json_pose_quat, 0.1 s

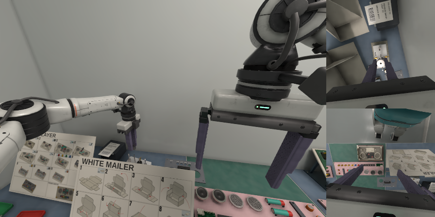R 367 -63 1179, 0 0 -100, 0 100 0, 128. L 572 329 973, 0 0 -100, 100 -2 0, 28. Base. Camera 158 27 1390, 88 28 -38, 30 -95 0
{"right": {"position": [0.367, -0.063, 1.179], "rotation": [0.000, 0.001, 1.000, 0.002], "gripper": 0.128}, "left": {"position": [0.572, 0.329, 0.973], "rotation": [0.001, -0.716, -0.698, 0.000], "gripper": 0.028}, "base": [0.000, 0.000, 0.000]}

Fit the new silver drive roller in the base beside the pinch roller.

{"left": {"position": [0.572, 0.330, 0.947], "rotation": [0.001, -0.717, -0.697, 0.001], "gripper": 0.000}}
